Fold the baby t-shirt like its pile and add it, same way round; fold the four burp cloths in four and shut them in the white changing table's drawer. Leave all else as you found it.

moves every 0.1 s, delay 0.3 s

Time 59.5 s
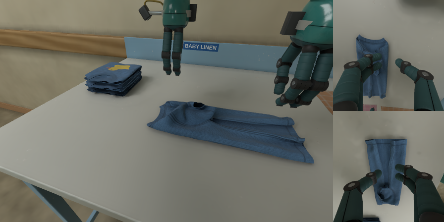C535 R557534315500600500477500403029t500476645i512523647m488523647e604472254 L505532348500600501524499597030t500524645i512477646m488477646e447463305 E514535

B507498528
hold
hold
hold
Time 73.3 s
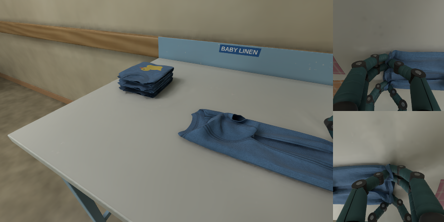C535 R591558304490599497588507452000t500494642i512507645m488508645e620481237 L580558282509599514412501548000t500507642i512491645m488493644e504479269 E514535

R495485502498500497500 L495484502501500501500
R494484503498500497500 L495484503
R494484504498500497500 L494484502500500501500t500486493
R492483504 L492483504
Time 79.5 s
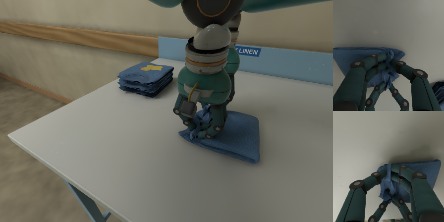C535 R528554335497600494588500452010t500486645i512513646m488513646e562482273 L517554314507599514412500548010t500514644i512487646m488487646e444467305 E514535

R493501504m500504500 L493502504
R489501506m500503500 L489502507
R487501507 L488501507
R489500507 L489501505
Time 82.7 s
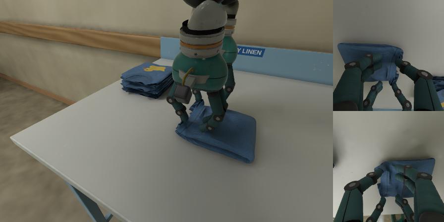C535 R526549336497600494588500452028t500477645i512522647m488522646e561479274 L515549314507599514412500548028t500523645i512478646m488478646e442463305 E514535

R513500493 L512500493 B504514500
R513501492499500500500 L513500493 B505515500
R513501491 L513500492 B505515500
R514500492 L514500491 B505516500
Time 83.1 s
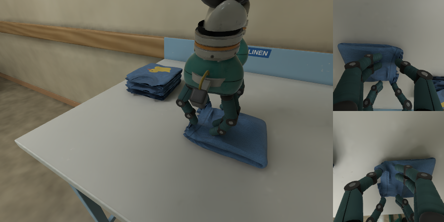C535 R531549333497600494588500452028t500477645i512522647m488522646e569480272 L520549311507599514412499548028t500523645i512478646m488478646e447464305 E514535

R514500492 L514500491 B504516500
R514500491 L514500491 B504516501
R514500491 L513500492 B504515501
R514500492 L514500492 B505515500
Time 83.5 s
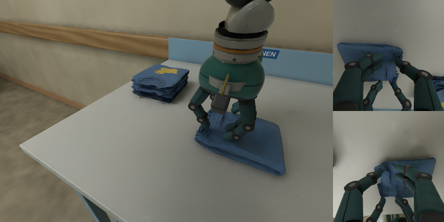C535 R537549330497600494588500452028t500477645i512522647m488522646e577480270 L526549308507599514412500548028t500523645i512478646m488478646e452465304 E514535

R514500492 L514500492 B505515500
R513500492 L513500492 B504515500
R512500492 L512500493 B504514501
R511500492 L512500493e512498496 B504513501
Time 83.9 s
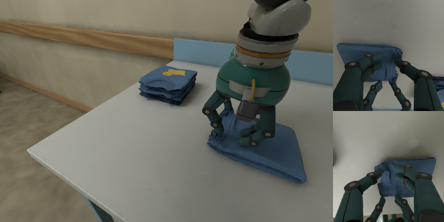C535 R543549326497600494588500452028t500477645i512522647m488522646e585480267 L532549304507599514412500548028t500523645i512478646m488478646e459466302 E514535

R511500494 L511500493 B504512500
R511501494 L510500494 B503512500
R509500494 L509500494 B503510500
R507500495 L508500495 B503509500
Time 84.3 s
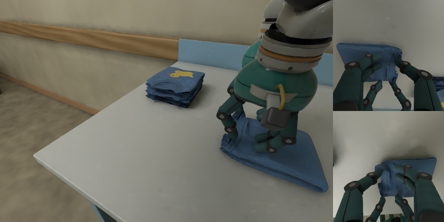C535 R548549323497600494588500452028t500477645i512522647m488522646e591479264 L538549301507599514412500548028t500523645i512478646m488478646e464466301 E514535

R507500496 L507500496 B502508500
R506501497 L506500497 B502506500
R504499497 L504500497 B502505500
R504499498 L503500498 B501504500
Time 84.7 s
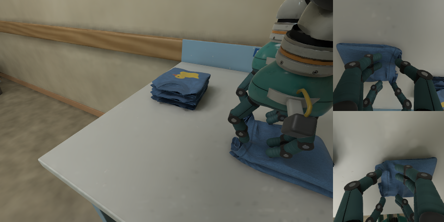C535 R552549320497600494588500452028t500477645i512522646m488522646e595479262 L542549299507599514412500548028t500523645i512478646m488478646e468466299 E514535

L502500499
hold
hold
hold
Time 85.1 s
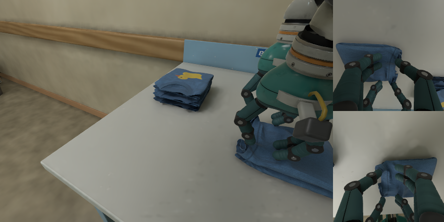C535 R555549319497600494588500452028t500477645i512522647m488522646e597479261 L544549297507599514412500548028t500523645i512478646m488478646e470466298 E514535

hold
R494498502498500498500t500497500i500503500m500502500 L495499504498500498500t500503500i500497500m500497500
R488496504497500496500m500503500 L490497507496500496500
R486496505496500495500 L488497507495500495500
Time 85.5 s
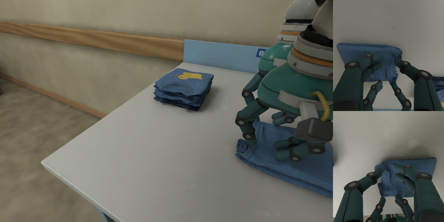C535 R555549319497600494588500452028t500477645i512522647m488522646e597479261 L544549297507599514412500548028t500523645i512478646m488478646e470466298 E514535

R489498503496500495500 L490499506495501495500
R492499502496501495500i500501500 L493500505496501495500
R495500502496501496500 L496500503496500496500
R497501501 L498501502497500498500
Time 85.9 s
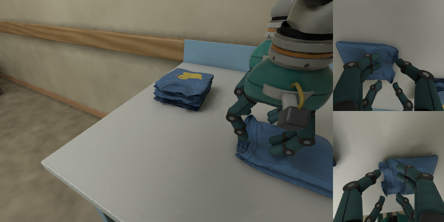C535 R551548320502599490588494452033t500474646i512524647m488525646e591478264 L541548299512599510412506547033t500525645i512475647m488476646e464467301 E514535

R499503500499500499500 L499503501
R500505500 L500505500
R500508500 L500507500
R500510500 L500509500
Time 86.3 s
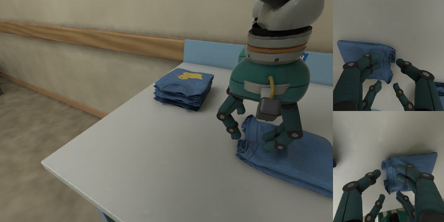C535 R548548321507599485587486452034t500474646i512525647m488525646e584478268 L539548301518598504413514548034t500526645i512475647m488475647e458468302 E514535

R500510500 L500509500
R500506500 L500506500
hold
hold
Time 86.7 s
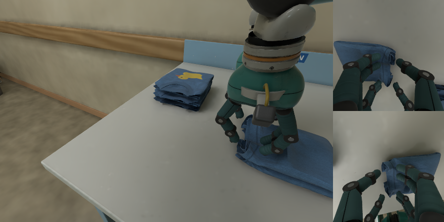C535 R548551321507598484587486452034t500474646i512525647m488525646e583479268 L539551301518598504413514548034t500526645i512475647m488475647e458470302 E514535

hold
R501503499 L501503499
R501506499 L502506499
R501508498 L502507500
R501508498 L501507500
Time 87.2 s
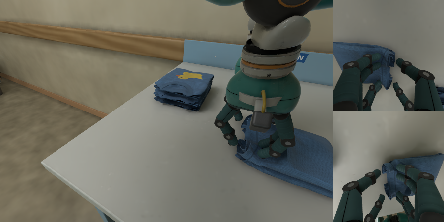C535 R548552321507598484587486452034t500474646i512525647m488525646e583480268 L539553301518598504413514548034t500526645i512475647m488475647e458471302 E514535

R501507498 L501507500
R500506499 L501507500
R500504499 L501504499
hold
